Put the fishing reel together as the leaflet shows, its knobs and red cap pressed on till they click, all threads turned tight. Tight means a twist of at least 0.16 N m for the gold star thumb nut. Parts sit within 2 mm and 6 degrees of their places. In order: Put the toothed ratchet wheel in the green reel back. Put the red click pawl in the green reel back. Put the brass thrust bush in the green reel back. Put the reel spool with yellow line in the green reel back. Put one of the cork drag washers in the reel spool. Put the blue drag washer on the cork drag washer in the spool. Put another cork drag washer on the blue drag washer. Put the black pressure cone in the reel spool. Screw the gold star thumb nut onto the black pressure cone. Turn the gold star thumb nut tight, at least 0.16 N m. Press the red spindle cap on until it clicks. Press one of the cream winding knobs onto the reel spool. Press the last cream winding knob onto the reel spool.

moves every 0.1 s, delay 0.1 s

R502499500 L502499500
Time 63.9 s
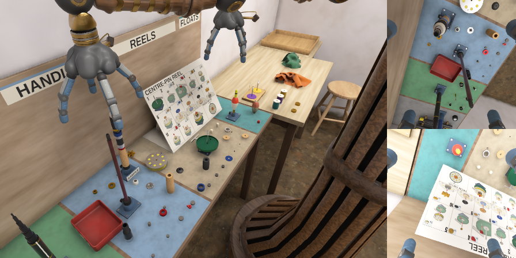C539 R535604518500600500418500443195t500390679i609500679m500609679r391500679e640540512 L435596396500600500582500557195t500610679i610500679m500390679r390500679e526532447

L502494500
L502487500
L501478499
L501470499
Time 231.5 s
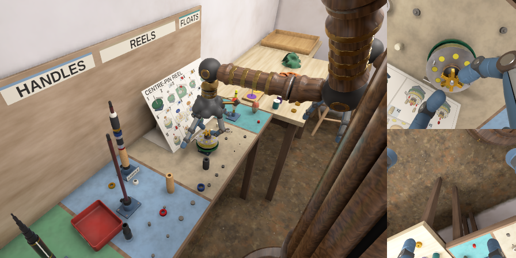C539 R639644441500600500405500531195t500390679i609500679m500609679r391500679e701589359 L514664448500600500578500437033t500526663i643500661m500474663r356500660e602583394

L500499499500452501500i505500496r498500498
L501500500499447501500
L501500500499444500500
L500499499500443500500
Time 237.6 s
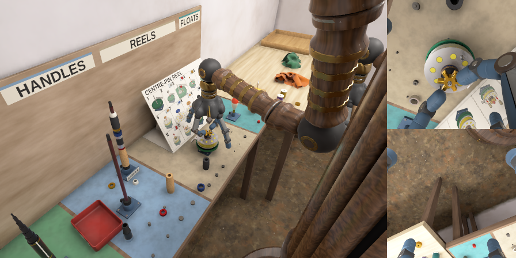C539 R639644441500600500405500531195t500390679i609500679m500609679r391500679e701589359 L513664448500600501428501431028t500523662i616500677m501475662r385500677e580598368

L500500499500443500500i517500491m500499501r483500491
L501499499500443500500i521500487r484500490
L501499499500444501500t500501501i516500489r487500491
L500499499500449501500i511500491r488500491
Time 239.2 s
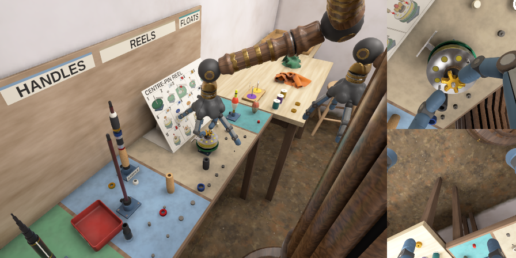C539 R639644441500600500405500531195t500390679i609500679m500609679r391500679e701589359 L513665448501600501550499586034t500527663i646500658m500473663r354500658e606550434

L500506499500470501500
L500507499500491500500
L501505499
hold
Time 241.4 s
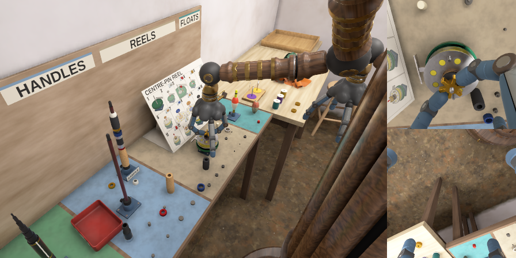C539 R639644441500600500405500531195t500390679i609500679m500609679r391500679e701589359 L514668448500600500600500501023t500521662i624500673m499479661r377500673e607570412

L498499499501557499500i494500503r505500503
L498499499500557499500
L498499499500557500500
L498499499501557500500
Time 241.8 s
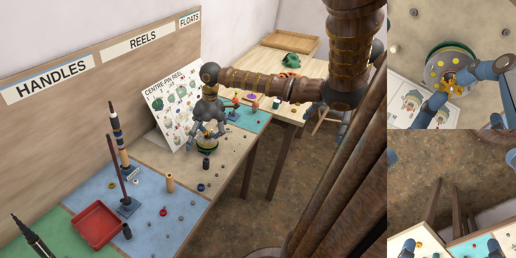C539 R639644441500600500405500531195t500390679i609500679m500609679r391500679e701589359 L514668448500600499565500424022t500520662i617500677m500479661r383500676e600585391

L498499499501556499500
L498499499500556499500
L498499499500556499500
L498499499500555499500
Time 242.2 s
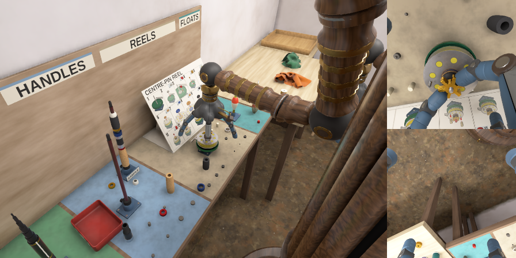C539 R639644441500600500405500531195t500390679i609500679m500609679r391500679e701589359 L514668448499600500484500401022t500520662i616500677m501479661r384500677e587595374

L498499499500554500500
L498499500500553500500e475508483
L499499500500544499500
L499499499500523499500
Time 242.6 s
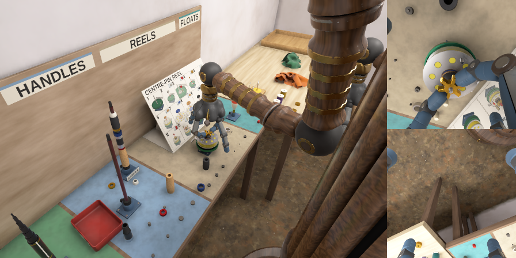C539 R639644441500600500405500531195t500390679i609500679m500609679r391500679e701589359 L514668448499600500422499438022t500520662i616500677m501478661r384500677e576599365

hold
hold
L499497499t500492495m499510495
L499495499t500497498m500504498
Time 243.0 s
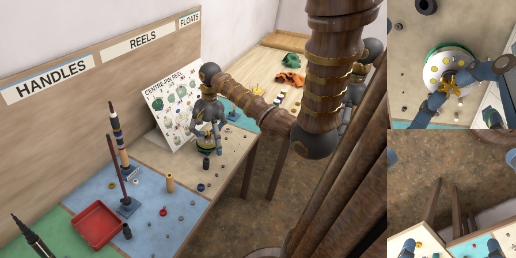C539 R639644441500600500405500531195t500390679i609500679m500609679r391500679e701589359 L514668448500600500406500465022t500519662i616500677m501478661r384500677e574599364

L499493499t500500499m500500499
L499491499501497500500t500501499m500499499
L499491499501485500500t500501498m500499498
L499493499500470501500t500501499m499499499
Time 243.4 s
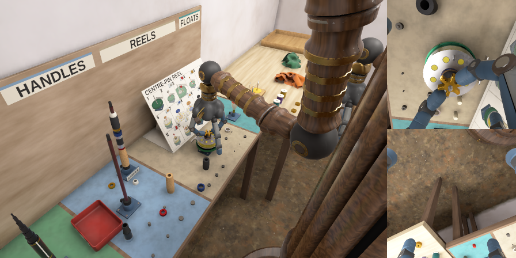C539 R639644441500600500405500531195t500390679i609500679m500609679r391500679e701589359 L514666448500600500407500463026t500522664i616500677m502476663r384500677e575599364

L500497499500457500500t500503500m498498499
L500499499500449500500t500505500i505500497r494500497
L500500499500445500500t500504500i517500491m499499500r484500491
L500499499500443500500i520500489m500499501r480500488
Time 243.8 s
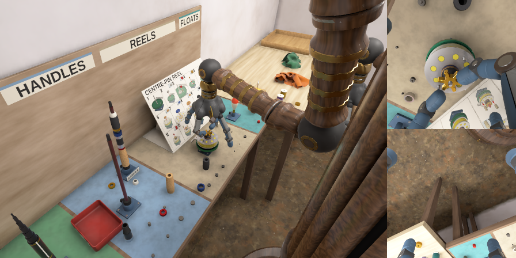C539 R639644441500600500405500531195t500390679i609500679m500609679r391500679e701589359 L514665448500600500444500417030t500524662i617500677m501474661r383500677e581597369

L501499499500443500500i518500488m500500501r480500487
L500499499500443501500i511500492r485500489
L500499498500443501500i509500493m500500501
L501499499500443500500i507500494r494500495
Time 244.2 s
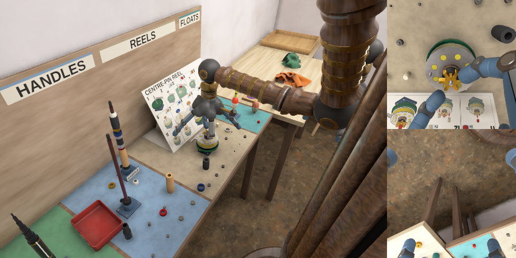C539 R639644441500600500405500531195t500390679i609500679m500609679r391500679e701589359 L513665448500600500527500404033t500526662i638500664m500474662r360500662e595589385

L501499499499443500500
L500499499499443501500i503500497
L500499499499444501500i504500496
L501499499500444501500
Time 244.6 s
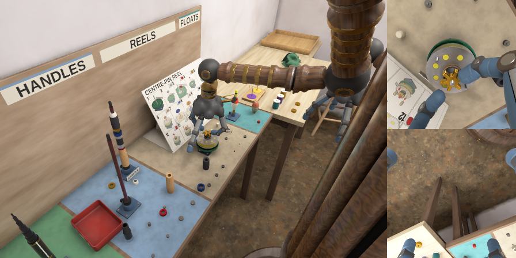C539 R639644441500600500405500531195t500390679i609500679m500609679r391500679e701589359 L513665448501600500591500459034t500526662i643500661m500473663r355500658e606575405

L501500499500443501500i505500496
L501499499500443500500
L500499499500444500500i503500497
L500499499499444500500
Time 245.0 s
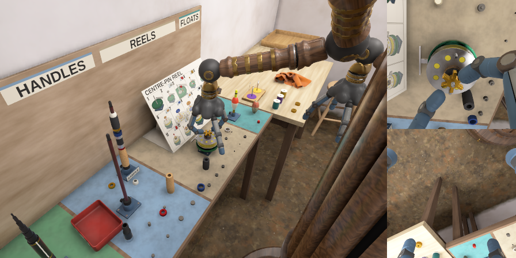C539 R639644441500600500405500531195t500390679i609500679m500609679r391500679e701589359 L514665448500600501590499544034t500527662i646500658m500473663r355500658e608558426

L500501499499443500500
L501502499499446500500
L501505499499465501500
L500508499
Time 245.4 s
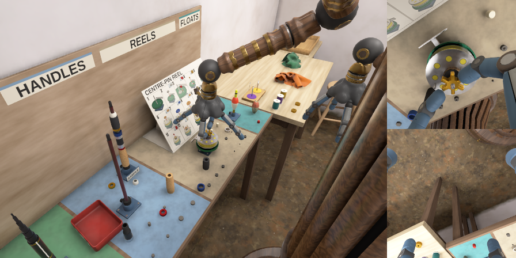C539 R639644441500600500405500531195t500390679i609500679m500609679r391500679e701589359 L513665448501600500526499597034t500527662i646500657m500473663r355500658e602541443

L500506499500499500500
L501502499
hold
Lm499500499
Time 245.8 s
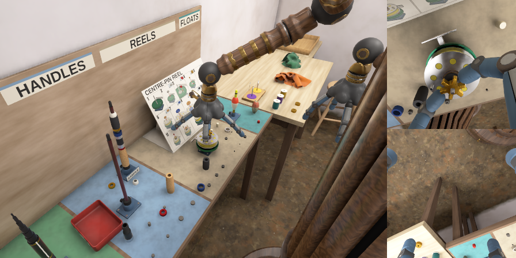C539 R639644441500600500405500531195t500390679i609500679m500609679r391500679e701589359 L513668448500600500515500599034t500527662i646500657m500473663r355500658e600540445

Lt500498500
L500499499t500496501m500501500
Lt500496500m501500500
Lt500495500
Lt500499499m500502499
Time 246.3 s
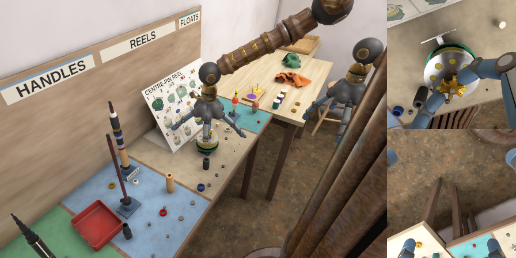C539 R639644441500600500405500531195t500390679i609500679m500609679r391500679e701589359 L514668448500600500515500599031t500523663i646500657m500473663r355500658e600541444

Lt500498498i496500503m500506497r503500503
Lt500496497i493500506m500509495r507500506
Li492500506r508500506
L500499499500502500500i492500506m500506497r508500506
L500499499500513500500i492500506r508500506
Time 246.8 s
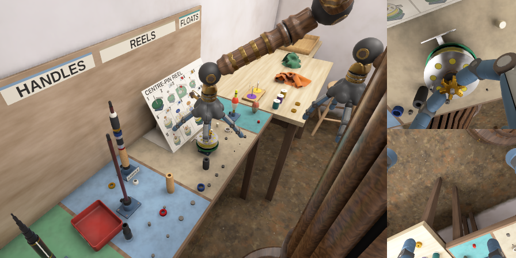C539 R639644441500600500405500531195t500390679i609500679m500609679r391500679e701589359 L514668448500600500515500599028t500522662i642500661m500474662r359500661e600541444

L500499499500527500500i492500505r508500505
L500499499501542500500i492500505m501506497r508500505
L500499499501552500500t500495497i492500505m501508496r508500505
L500499498501556500500t500494496i492500505m501509494r508500505
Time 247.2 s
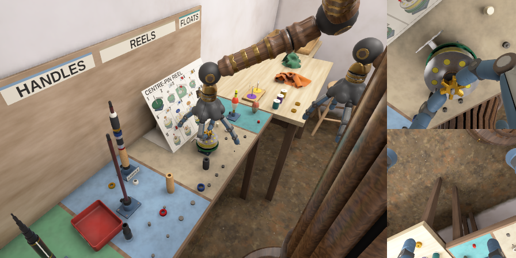C539 R639644441500600500405500531195t500390679i609500679m500609679r391500679e701589359 L514668449500600500551500586028t500522662i631500669m499475662r370500669e604548437

L500499498501557500500i492500504m501510494r509500505
L499499498500558500500t500492495i492500504m501510494r509500504
L498499499500558500500t500491494i493500504m502509494r507500504
L499499499501557500500m502508495
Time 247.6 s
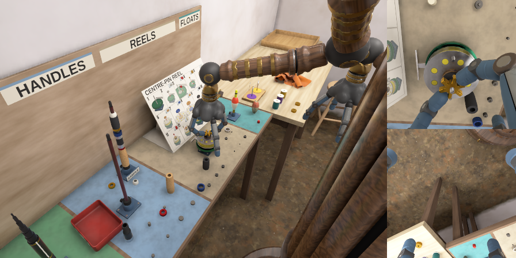C539 R639644441500600500405500531195t500390679i609500679m500609679r391500679e701589359 L514668448500600499599500516024t500522662i621500674m499478661r380500675e608566417

L499499499501557499500t500490494i496500502m502509495
L498499499501557499500m501509495
L498499499500557499500r501500500
L498499499500558500500
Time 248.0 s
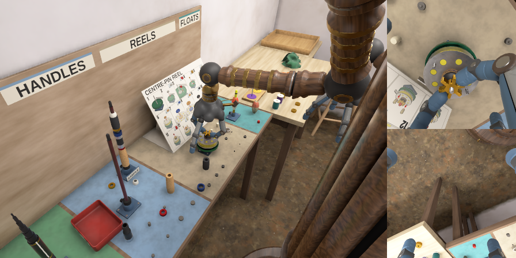C539 R639644441500600500405500531195t500390679i609500679m500609679r391500679e701589359 L514668448500600500576500435022t500521662i616500677m500479661r384500677e603581396

L498500499501558500500
L498499499501557499500
L498499500500557499500
L498500500500557499500
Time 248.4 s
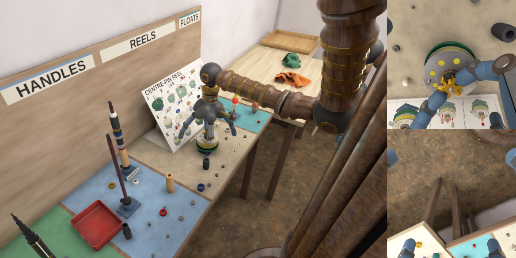C539 R639644441500600500405500531195t500390679i609500679m500609679r391500679e701589359 L514668448499600500499500400022t500520662i615500677m501478661r385500677e591593377

L498499499500557499500
L499499499500555499500m498510495
L499499500500552500500
L499499500500536500500
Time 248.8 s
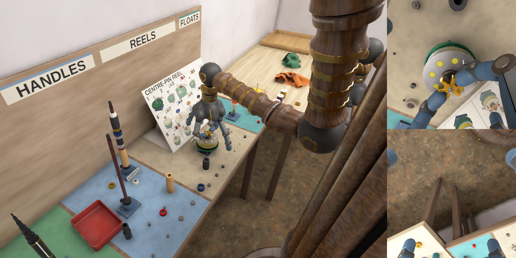C539 R639644441500600500405500531195t500390679i609500679m500609679r391500679e701589359 L514668448500600500423500436022t500520662i615500677m501478661r384500677e579598366

L499499499500515500500e489503495
Lt500491493
hold
Lt500492494m500510495
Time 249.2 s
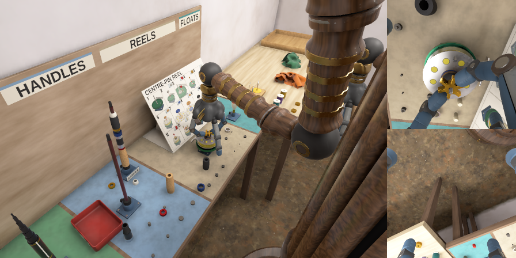C539 R639644441500600500405500531195t500390679i609500679m500609679r391500679e701589359 L514668448500600500407500464022t500519662i615500677m500478661r384500677e575599364

L499498500t500496497m500505498
L499496500t500501500m500501500
L499494499m499499500
L499492499t500501499m499499499
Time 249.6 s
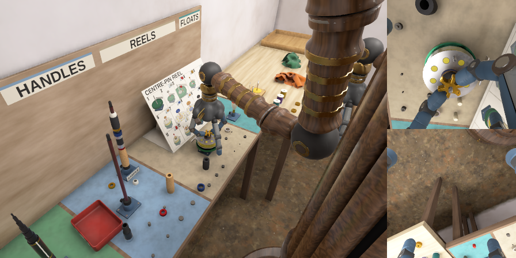C539 R639644441500600500405500531195t500390679i609500679m500609679r391500679e701589359 L514668448500600500407500464024t500521663i615500677m501477662r384500677e575599364

L499492499500490500500t500502499m499499498
L500494499500476500500t500503499m499498498
L500497499500462500500
L500498499500452500500e516495514
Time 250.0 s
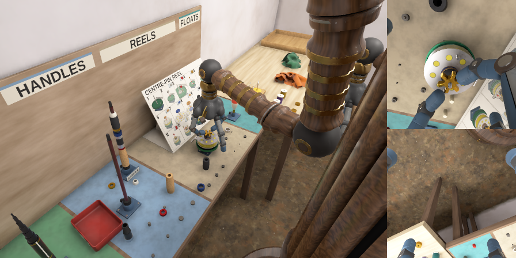C539 R639644441500600500405500531195t500390679i609500679m500609679r391500679e701589359 L514665448500600500418500443030t500524662i615500677m501474662r384500677e576599365

L501499499501447500500t500502501i514500493m500500501r486500493
L500500499501446500500t500502501i521500489r483500491
L500500499500446500500i520500488r480500487
L500499499500446500500t500501500i515500489r484500489e527483531
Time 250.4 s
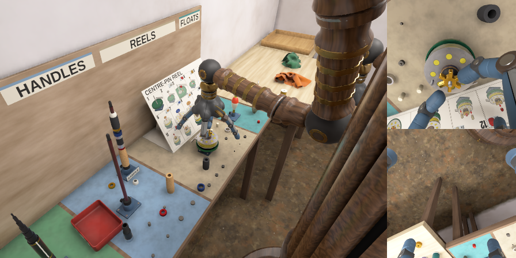C539 R639644441500600500405500531195t500390679i609500679m500609679r391500679e701589359 L513665448500600500485500401033t500526663i631500669m500473662r371500671e586595373

L501499500500446501500i510500492r487500490
L500499499500446501500i509500493r491500493
L501499499500447500500i505500496
L501499499500447500500
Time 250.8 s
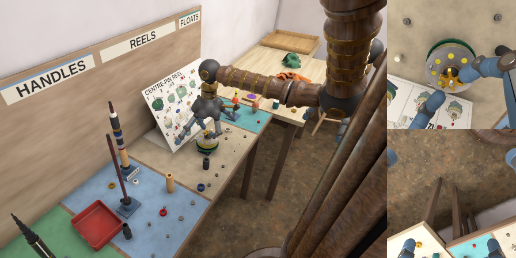C539 R639644441500600500405500531195t500390679i609500679m500609679r391500679e701589359 L513665448500600500554500416034t500527663i644500660m500474662r357500660e599586389

L500499499499446500500
L500499499499446500500
L500501499499446501500
L501502499500447501500
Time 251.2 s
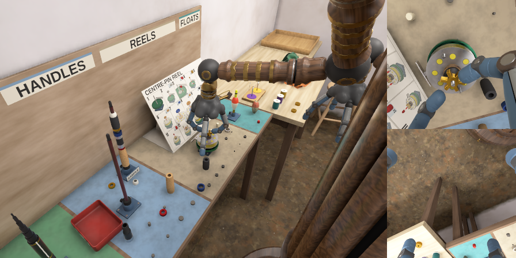C539 R639644441500600500405500531195t500390679i609500679m500609679r391500679e701589359 L513665448501600500600499493034t500527663i645500658m500474662r354500658e607572409

L501505499500463501500i501500499
L501509499499485501500
L500509499t500503503
Lt500504505
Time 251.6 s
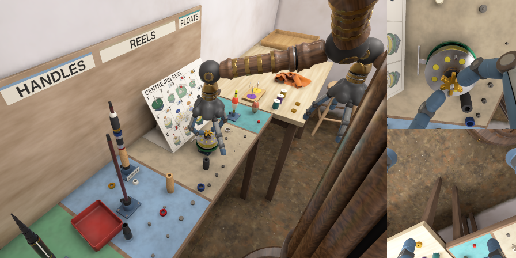C539 R639644441500600500405500531195t500390679i609500679m500609679r391500679e701589359 L514666448500600500593500537030t500523658i646500658m500474662r354500658e608561422

Lt500505505i499500500m500502499
Lt500503504i497500503m500505498r503500502
Li494500505r505500504
Lt500502503i493500506r506500505
Li495500504m500503498r506500505
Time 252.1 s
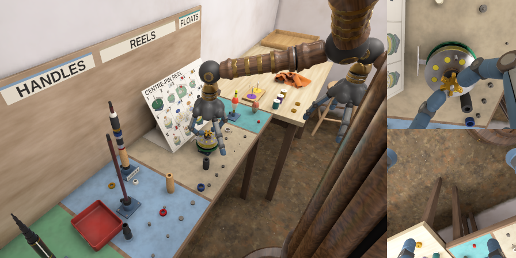C539 R639644441500600500405500531195t500390679i609500679m500609679r391500679e701589359 L514667448500600500593500537029t500524658i644500660m500475662r357500660e608562422

L499506499500511500500i495500504r506500505
L499505499500525500500t500502504i496500503
L499505498500539501500
L499505498501550501500
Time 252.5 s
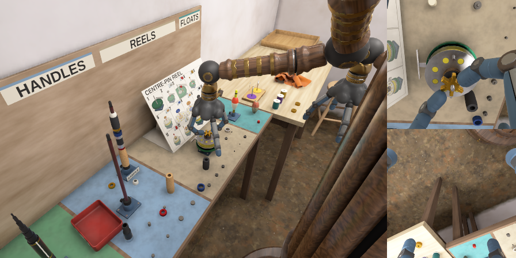C539 R639644441500600500405500531195t500390679i609500679m500609679r391500679e701589359 L514667449501600500598499521030t500524657i637500665m500475661r364500666e607565418

L499505498501556500500i499500501
L498506498500557500500i499500501
L498506498500557500500
L498505499501557500500t500501504m499504498r501500500
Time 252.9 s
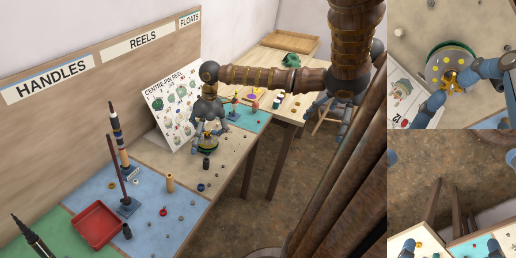C539 R639644441500600500405500531195t500390679i609500679m500609679r391500679e701589359 L514667448500600499584499446029t500524657i635500666m501476661r365500666e603580399

L499505499501557500500r502500501
L499505499501557500500t500501503i499500501m499504497r503500502
L498505499501557499500t500501503i498500501m500505497r505500503
L498505499501557499500t500500503r506500504
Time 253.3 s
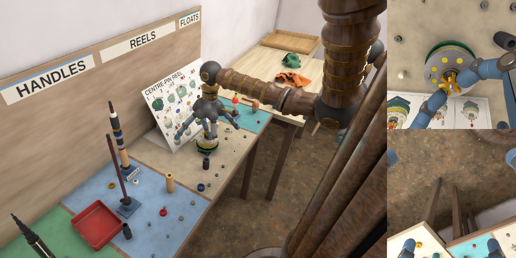C539 R639644441500600500405500531195t500390679i609500679m500609679r391500679e701589359 L514667448499600499526500404027t500523657i635500667m500477660r366500667e592591380

L499505500500557499500m500507497r506500504
L499505499500557499500t500500503i495500503m499507496r506500503e468513475
L499505499500547499500t500499503i493500504m499508496r505500503
L499505499500533499500t500499502i492500505m500509495r505500502
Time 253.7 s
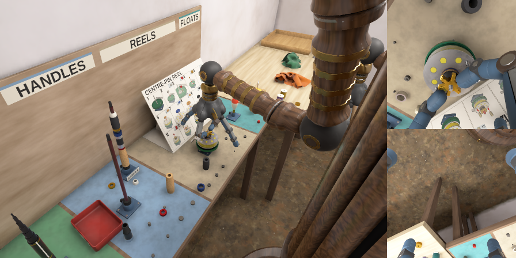C539 R639644441500600500405500531195t500390679i609500679m500609679r391500679e701589359 L514667448499600500437499422026t500522656i632500668m500476660r373500672e580598368

L499505500500524499500t500499502i493500504m501510495r505500502
L499504500500522499500t500499502i493500504m502511494r505500503
L499504499500523499500i494500503r504500502
L498504499500523499500e496501500
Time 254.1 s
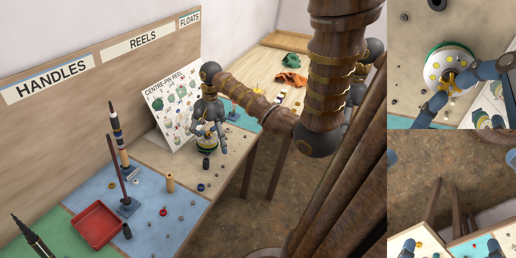C539 R639644441500600500405500531195t500390679i609500679m500609679r391500679e701589359 L514667448499600500412500453024t500521656i623500674m497477660r380500675e576599364

L498504499500516500500t500499502i496500502r503500501e500500502
L498504500500508500500e499500502
hold
hold
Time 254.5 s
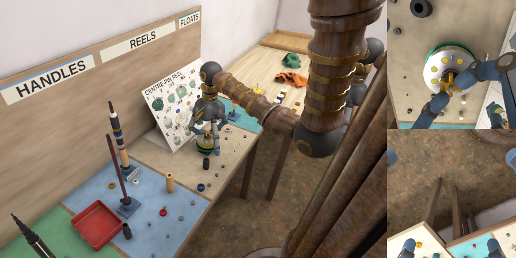C539 R639644441500600500405500531195t500390679i609500679m500609679r391500679e701589359 L514667448499600500404499473023t500520656i618500676m496477660r383500676e576599365

L499500499500500500500i498500500m504511494r501500501
hold
Lt500499502m504511494
Lt500498501
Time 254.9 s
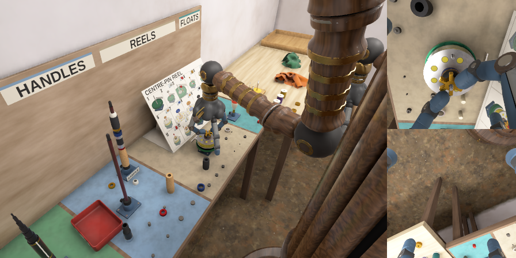C539 R639644441500600500405500531195t500390679i609500679m500609679r391500679e701589359 L514667448499600500404499472022t500520657i615500677m496478661r384500677e577599365

L500499499500500500500
Lt500498501m503512493
Lt500498501
Lm503511493
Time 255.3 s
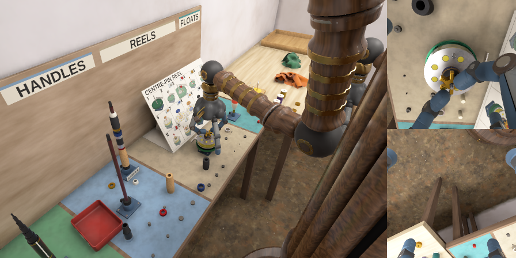C539 R639644441500600500405500531195t500390679i609500679m500609679r391500679e701589359 L514667449499600500404499471018t500518657i615500677m497480661r384500677e577599365

L498500498t500498501m503512493
Lt500500501i506500498m503509494r494500497
Lt500504503i515500492m503503498r483500491
L497498497500502499500t500507505i522500487m503497501r479500488
L496495497500504499500t500508506i520500487m503496502r481500488
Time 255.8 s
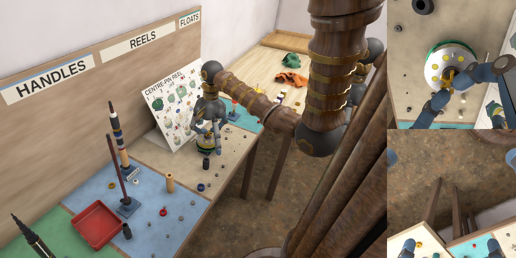C539 R639644441500600500405500531195t500390679i609500679m500609679r391500679e701589359 L515666449499600500404499471016t500517658i624500673m497481661r374500672e577599365

L497481498t500507506i514500490m504496502r486500490
L499466499t500505504i510500493m505498500r491500492
L500464499t500501500i507500495m502500499
L500472499t500499499r495500496
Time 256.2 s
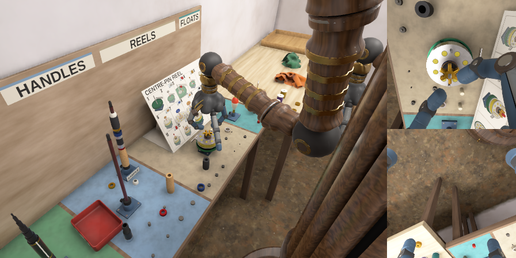C539 R638644441500600500405500531195t500390679i609500679m500609679r391500679e701589359 L513657448499600500404500474029t500525664i644500660m501476663r359500662e576599365

L501484499r495500496
hold
Lr496500496
L500499499i502500498r498500498
